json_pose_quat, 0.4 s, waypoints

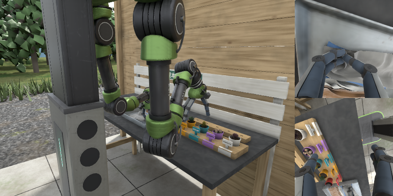R 403 -109 1013, 0 1 -100, -98 20 0, 126, tips 0 -75 145, 12 74 146, -12 74 146. L 480 386 821, 0 0 -100, -18 98 0, 0, tips 0 4 141, 12 -5 143, -12 -5 143. Base. Camera -288 -658 1320, 58 78 -25, 80 -60 -1
{"right": {"position": [0.403, -0.109, 1.013], "rotation": [0.001, -0.633, 0.774, 0.003], "gripper": 0.126, "thumb": [0.000, -0.075, 0.145], "index": [0.012, 0.074, 0.146], "middle": [-0.012, 0.074, 0.146]}, "left": {"position": [0.480, 0.386, 0.821], "rotation": [0.001, -0.088, 0.996, -0.001], "gripper": 0.000, "thumb": [0.000, 0.004, 0.141], "index": [0.012, -0.005, 0.143], "middle": [-0.012, -0.005, 0.143]}, "base": [0.000, 0.000, 0.000]}

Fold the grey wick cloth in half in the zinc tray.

{"right": {"index": [0.012, 0.074, 0.147]}, "left": {"position": [0.481, 0.379, 0.819], "rotation": [0.000, -0.088, 0.996, -0.001], "gripper": 0.037, "thumb": [0.000, 0.029, 0.146], "index": [0.012, -0.028, 0.147], "middle": [-0.012, -0.028, 0.147]}}
